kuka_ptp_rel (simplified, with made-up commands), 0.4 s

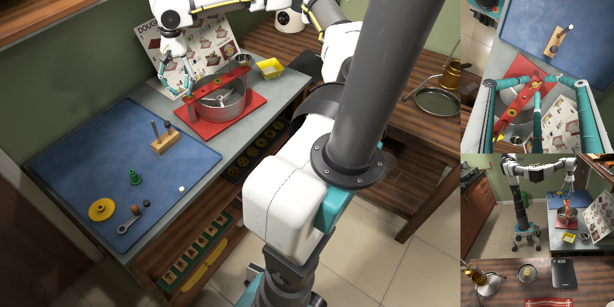R joints 94 50 -95 105 92 -88 58, 582 -247 1021, -1 0 -100, 100 -5 -1, 36, tips 0 -25 200, 21 12 200, -21 12 199. Torso joints 425. Base. Camera -73 263 1677, 43 -47 -78, -77 -63 -5

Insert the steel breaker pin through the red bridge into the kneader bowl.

PTP_REL {A1 -2.54, A2 -7.28, A3 -1.77, A4 -2.07, A5 -2.31, A6 3.25, A7 5.34}
GRIP(36.2)
